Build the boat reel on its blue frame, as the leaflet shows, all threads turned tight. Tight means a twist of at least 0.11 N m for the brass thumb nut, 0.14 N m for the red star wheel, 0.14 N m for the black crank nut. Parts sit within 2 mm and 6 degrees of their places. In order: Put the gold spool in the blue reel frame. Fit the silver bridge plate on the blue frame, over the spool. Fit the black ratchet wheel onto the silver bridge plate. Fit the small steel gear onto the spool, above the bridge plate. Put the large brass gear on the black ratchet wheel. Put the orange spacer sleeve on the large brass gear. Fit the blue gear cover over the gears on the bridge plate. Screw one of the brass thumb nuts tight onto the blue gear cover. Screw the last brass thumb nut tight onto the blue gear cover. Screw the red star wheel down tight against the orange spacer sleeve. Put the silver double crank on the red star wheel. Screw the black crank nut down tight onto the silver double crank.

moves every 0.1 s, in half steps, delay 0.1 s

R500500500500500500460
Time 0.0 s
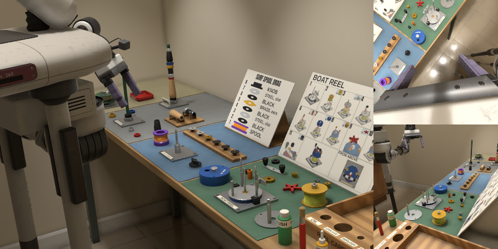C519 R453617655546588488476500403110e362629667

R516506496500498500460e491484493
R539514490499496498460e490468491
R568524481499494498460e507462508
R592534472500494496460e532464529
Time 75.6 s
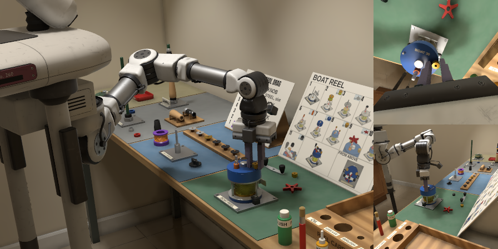C519 R537664626499600499591501458022e464599678

R500498500502380499500e501504502
R499500498502380499500
R500500500502404499500
R500500500500448500500
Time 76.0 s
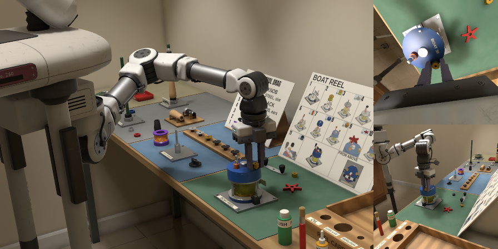C519 R537663626499600500592501538022e464598678

R500500500500484500500
R501500502500498500500
R500500500500500500478
hold
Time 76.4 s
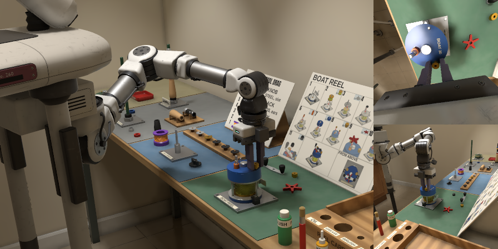C519 R537663626499600500586501550022e464596677

hold
hold
hold
hold
R500500500500526500500
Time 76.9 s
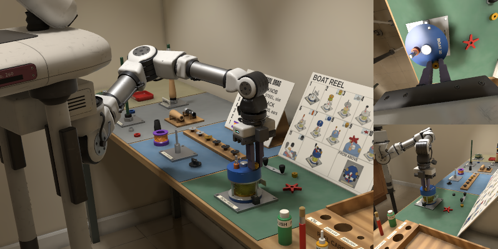C519 R537663626499600499586501550016e464596677

R500500500500568500500
R500500500498604501500e504536511
R500500500498618501500
R500500500498620501500
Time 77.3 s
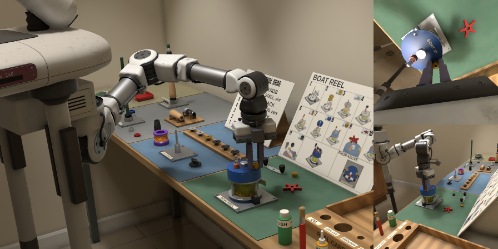C519 R537663626499600500600501493016e465601679

R500500500498620501500
R500500500498620501500
R500500500498620501500e507534506
R499500498498620501500
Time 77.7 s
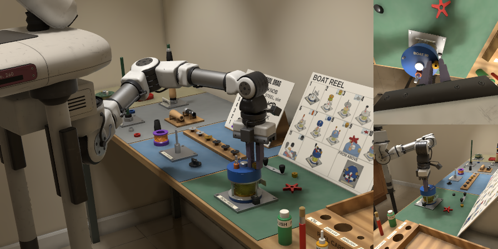C519 R537663626499600499570500429016e465605680

R499500498498620501500
R500502500498620501500
R500502500499620503500
R500502500499620503500e507528502
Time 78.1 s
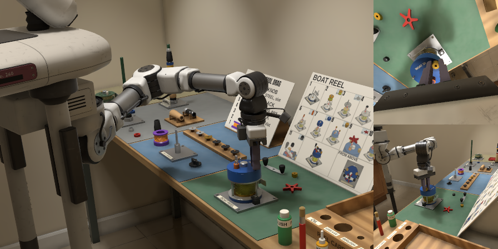C519 R537663626499600499496499400016e466611681

R500502500498620501500
R499502498498620501500
R499502498498620501500
R500502500498622501500
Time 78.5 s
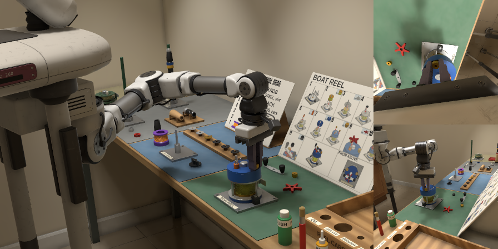C519 R537663626499600500424499435016e467616681

R500502500497622503500
R500502500497620503500e498496501
R500502500499620503500
R500502500498620501500
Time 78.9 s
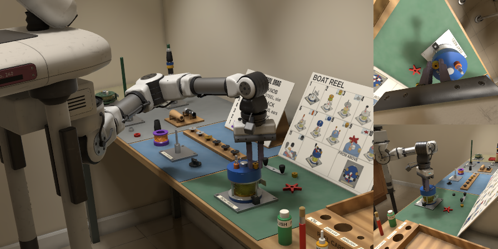C519 R537663626499600499401499512016e467618681

R500502500498620501500
R500502500498620501500
R500502500498620501500e499486498
R500502500499620503500
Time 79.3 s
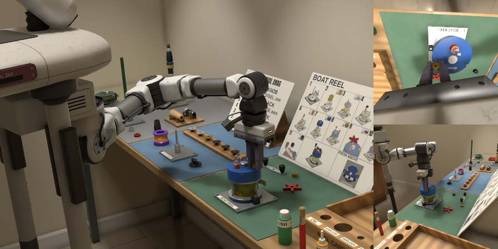C519 R537663626499600499441500581016e468619681

R500502500498620501500
R500502500498620501500
R500502500498620501500
R500500500500596500500
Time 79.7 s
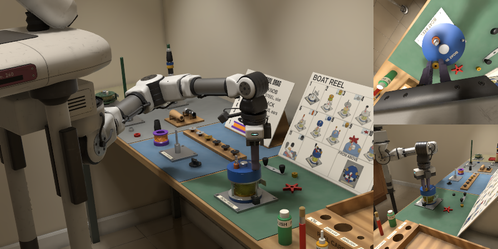C519 R537664626499600499519501598016e467618681

R500500500500554500500
hold
hold
hold
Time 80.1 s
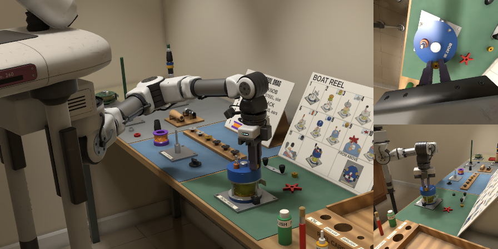C519 R537664626499600500551501586016e468620681

R499500498500498500510
R499500498500500500506
hold
hold
R500500500500474500500
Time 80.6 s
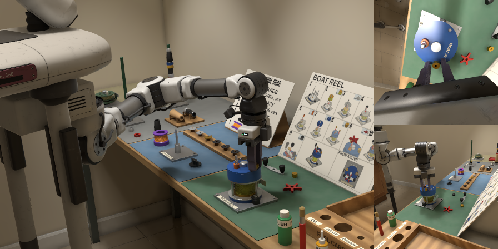C519 R536664625499600500551501586026e468620681

R501500502500430500500
R501500502500396500500
R500500500502384499500
R500500500502382499500
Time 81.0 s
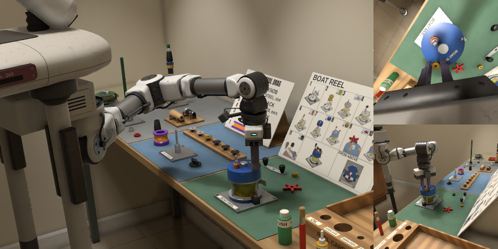C519 R537664626499600499494500600022e467617681

R500500500502380499500
R500500500502380499500
R500500500500380500500
R500500500500380500500
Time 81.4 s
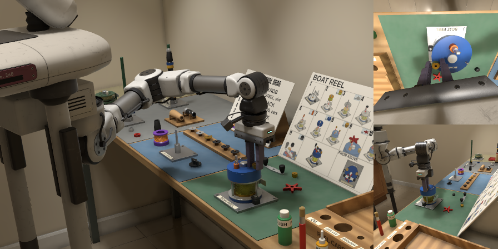C519 R537664626499600500430499571022e467614681

R501500502502380499500
R500500500502382499500
R500500500502382499500
R500500500502380499500
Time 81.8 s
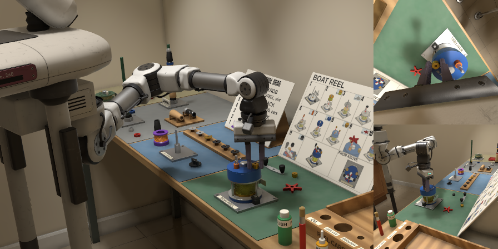C519 R537664626499600499401499488022e466608680

R500500500502380499500
R500500500502380499500
R500498500502380499500
R500500500501380497500
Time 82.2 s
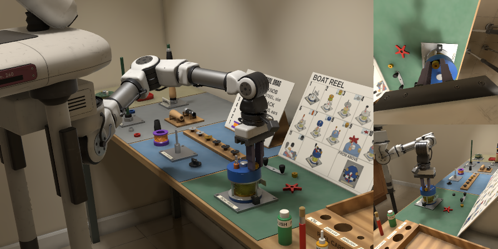C519 R537664626498600500434499425022e465604680

R500500500501382497500
R498500501500382500500e497492499
R500498500500380500500e500500500
R501500502502380499500e499496498
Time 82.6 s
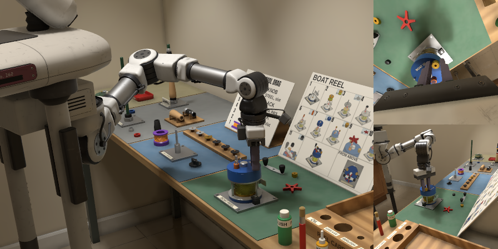C519 R536664626499600499509499400022e464599678

R500500500502380499500e501506502
R500500500502380499500
R500500500502380499500e499488496
R500500500502382499500e500500500
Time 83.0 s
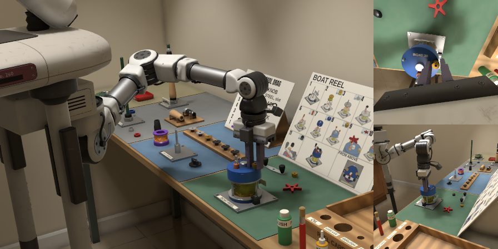C519 R537664626499600499585501448022e464598678

R500498500502382499500
R500500500502380499500e499488496
R500500500502380499500
R499500498500406500500
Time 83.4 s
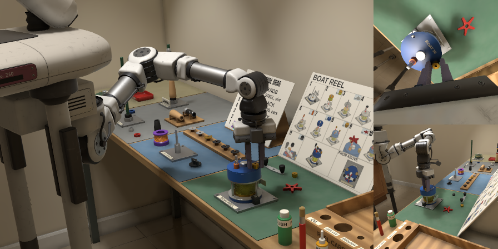C519 R537664626499600500599501516022e464597678

R501500502500448500500
hold
R500500500
R500500500500502500478
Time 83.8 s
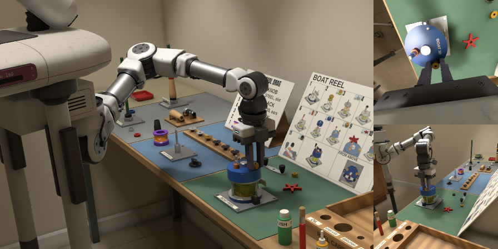C519 R537664626499600500588501548022e464594677

hold
R500500500
hold
hold
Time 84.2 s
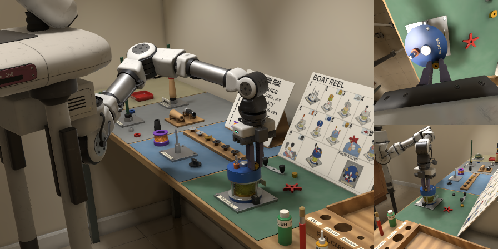C519 R537664626499600500588501547016e464594677

hold
R500500500500524500500
R500500500500568500500
R500500500498602501500
R500500500498616501500
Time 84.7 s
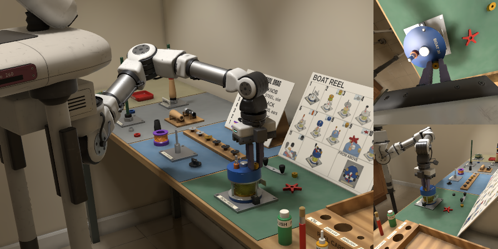C519 R537664626499600500596501529016e464595677

R499500498498618501500
R499500498498620501500e506540511
R499500498498620501500
R499500498499620503500
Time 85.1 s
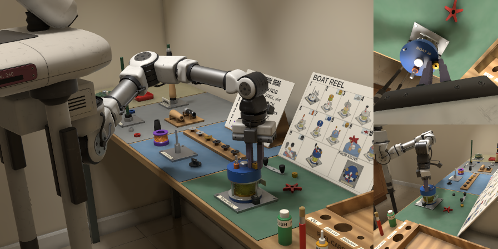C519 R537664626499600500587500452016e464602679

R497500499499620503500
R497500499499620503500
R497500499499620503500
R497500499497620503500
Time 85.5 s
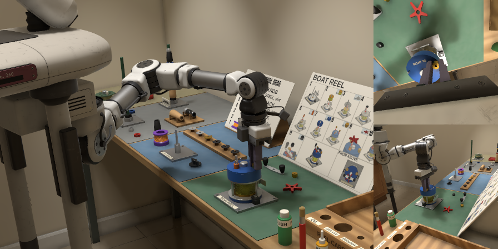C519 R537664626500600500514500401016e466609681

R497500499497620503500e506532504
R498500501498620501500
R498500501498620501500
R498500501498618501500
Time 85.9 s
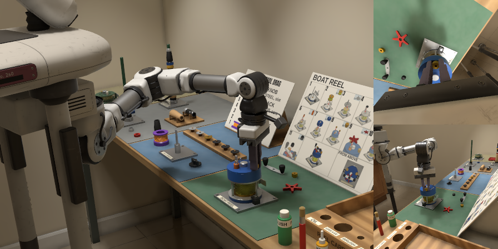C519 R537664626499600499437499423016e467614681

R498500501499618503500
R498500501499620503500e506524500
R498500501499620503500
R498500501499620503500e504506499
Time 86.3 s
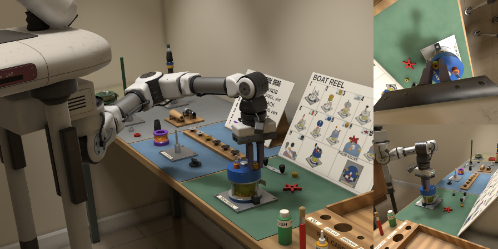C519 R537664626499600500400499493016e467618681

R500500500499620503500e499482498
R500500500499620503500
R501500502499618503500
R501500502499618503500
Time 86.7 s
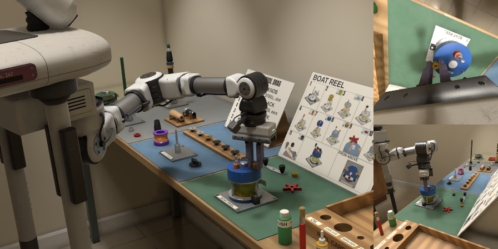C519 R537664626499600500427500568016e467617681

R500500500498620501500
R500500500498620501500e496490501
R500500500498620501500
R500500500498620501500
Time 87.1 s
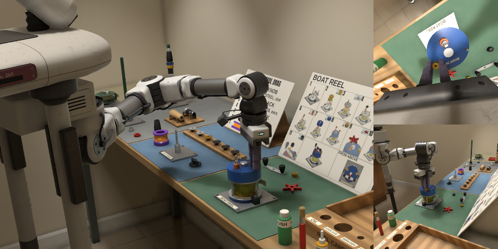C519 R536664626499600499489500599016e468618681

R500500500498596501500
R502500499498552501500
hold
hold
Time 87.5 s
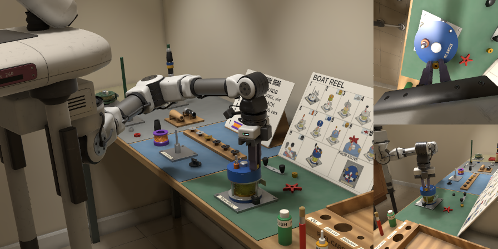C519 R536664626499600500550501586016e468619681

hold
R500500500500498500510
R500500500500498500506
hold
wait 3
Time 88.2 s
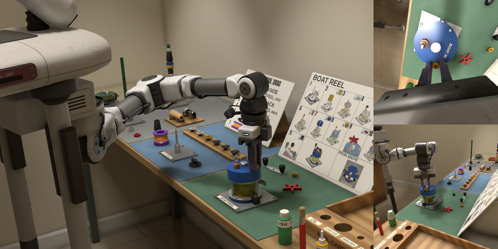C519 R537664626498600500551501586026e468619681

hold
hold
R500500500500476500500
R500500500500434500500
R500500500502398499500
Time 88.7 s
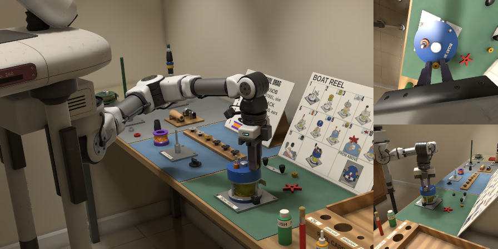C519 R537664626498600500546501589022e468619681

R500500500502384499500
R500500500502382499500
R500500500502382499500
R500500500502382499500
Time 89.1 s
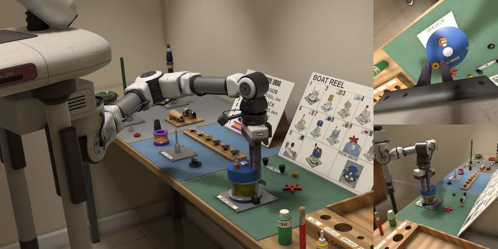C519 R536664626498600500465500594022e467614681

R500500500502382499500
R500500500502382499500
R500500500501382497500
R500500500502382499500e492468496
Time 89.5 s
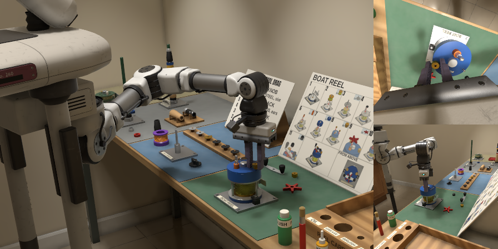C519 R537664626498600500412499548022e466611681

R500500500502380499500
R500500500502380499500
R500498500501382497500
R500498500499382498500
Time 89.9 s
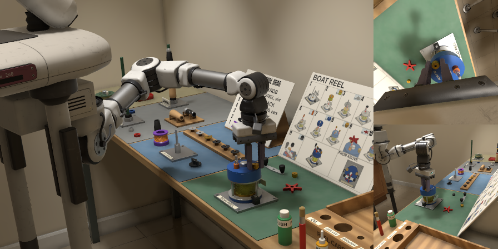C519 R537664626499600500409499460022e465603679

R500500500500382500500
R501500502502382499500e498480494
R500500500502382499500e499496498
R500500500502382499500
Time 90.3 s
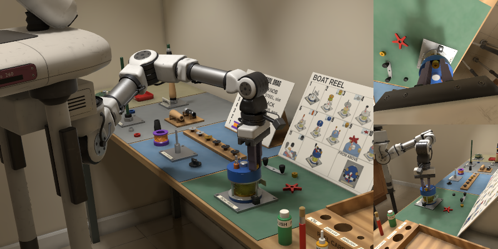C519 R537664626499600500466499406022e464599679

R500500500500382500500e499496498
R500498500502382499500e501502502
R500500500502382499500
R500500500502382499500e501504502
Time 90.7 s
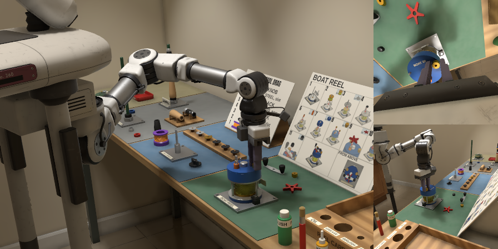C519 R536664626499600499545500411022e464598678

R500500500502380499500e500502500
R500500500502380499500
R501500502502382499500e502502499
R500500500502382499500
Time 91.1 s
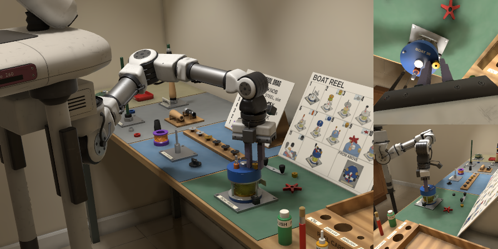C519 R537664626499600500596501472022e464598678

R500502500500382500500e499494498
R500500500502406499500
R500498500500448500500
R500500500500484500500
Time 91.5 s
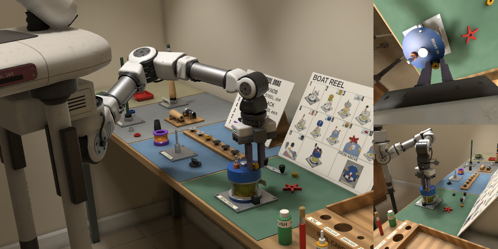C519 R537664626499600500593501536022e464596678

hold
R500500500500502500478
hold
hold
